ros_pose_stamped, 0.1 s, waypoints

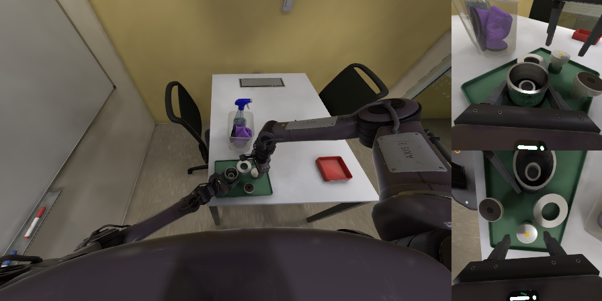R 465 -192 85, 0 0 -100, 99 16 0, 70. L 468 -64 29, 58 -69 -42, -77 -64 0, 79. Base. Head -5 56. Camera 127 -6 784, 56 -5 -83, -8 -100 0
right_pose: {position: {x: 0.4647, y: -0.1924, z: 0.0855}, orientation: {x: -0.647, y: -0.763, z: 0.000, w: 0.002}}
right_gripper: {position: 0.0697}
left_pose: {position: {x: 0.4676, y: -0.0638, z: 0.0288}, orientation: {x: 0.765, y: -0.357, z: 0.487, w: 0.225}}
left_gripper: {position: 0.0790}
base: {forward: 0.0000, left: 0.0000, turn_left: 0.000}
head: {pan: -0.081, tilt: 0.971}

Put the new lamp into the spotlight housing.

right_pose: {position: {x: 0.4645, y: -0.1921, z: 0.0635}, orientation: {x: -0.646, y: -0.764, z: -0.001, w: 0.000}}
left_pose: {position: {x: 0.4676, y: -0.0641, z: 0.0291}, orientation: {x: 0.764, y: -0.357, z: 0.487, w: 0.225}}
left_gripper: {position: 0.0652}
base: {forward: 0.0006, left: 0.0001, turn_left: 0.000}
head: {pan: -0.083, tilt: 0.971}
